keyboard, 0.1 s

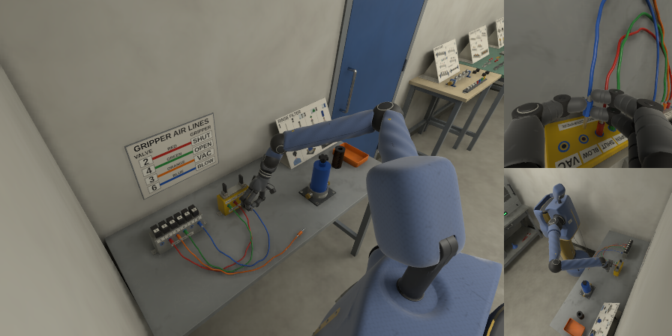R -24 1041 948, -38 88 -30, -63 -48 -61, 5, tips 0 -14 157, 15 13 160, -15 14 160. Base. Camera 1098, -1 64 77, 100 1 0

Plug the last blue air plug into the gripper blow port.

> a1 x5
